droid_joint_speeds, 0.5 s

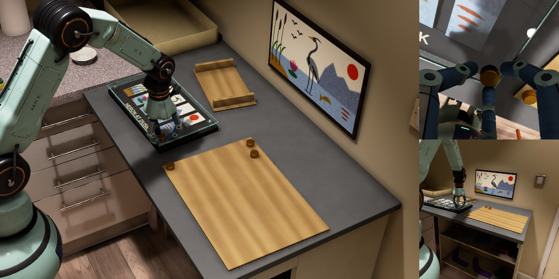R joints -22 25 105 -3 43 106, 434 183 51, 0 1 -100, 14 -99 -1, 32, tips 0 -24 147, 21 12 146, -21 11 147. Torso joints 286. Base. Camera 72 -1130 1171, 28 71 -64, 93 -37 0

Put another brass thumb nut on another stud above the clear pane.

[0.04, -0.10, 0.01, -0.01, 0.11, -0.60, 0.77, 0.000, 0.000, 0.000, 0.000, 0.000, 0.000, 0.002, 0.000, 0.000, 0.000, 0.000, 0.000, 0.000]
